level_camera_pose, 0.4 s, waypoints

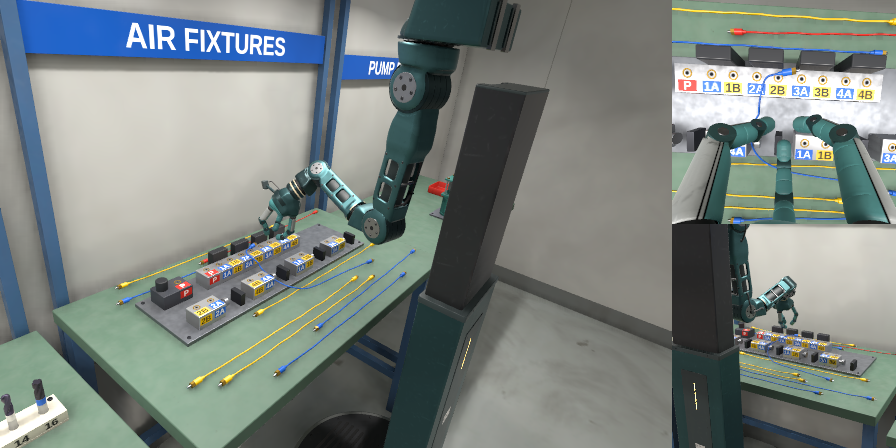R -126 577 1170, -27 94 19, 87 16 47, 26, tips 0 -21 152, 18 11 152, -18 11 153. Base. Camera 730, 5 41 91, 99 -12 0
R469644542473594519587516547026t500500500i500500500m500500500 B500500500

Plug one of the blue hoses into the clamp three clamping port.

R464648536458580543558487581026
